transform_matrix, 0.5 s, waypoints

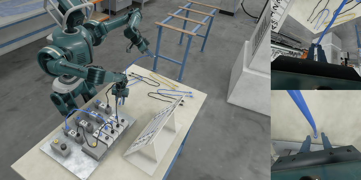R 380 -19 32, 2 -7 -100, 98 21 0, 36. L 514 148 370, 59 34 -73, -50 87 1, 11. Base. Camera 821 -922 1038, -26 70 -66, 92 40 6
right matrix: -0.214 0.977 0.017 0.380 0.974 0.215 -0.070 -0.019 -0.072 0.001 -0.997 0.032; gripper: 0.036
left matrix: -0.635 -0.497 0.592 0.514 -0.359 0.868 0.344 0.148 -0.684 0.006 -0.729 0.370; gripper: 0.011
base: 0.000 0.000 0.000

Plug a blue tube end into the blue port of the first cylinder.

right matrix: -0.215 0.977 0.016 0.380 0.974 0.215 -0.071 -0.019 -0.072 0.001 -0.997 0.032; gripper: 0.000
left matrix: -0.636 -0.490 0.597 0.513 -0.352 0.872 0.341 0.148 -0.687 0.007 -0.726 0.371; gripper: 0.000
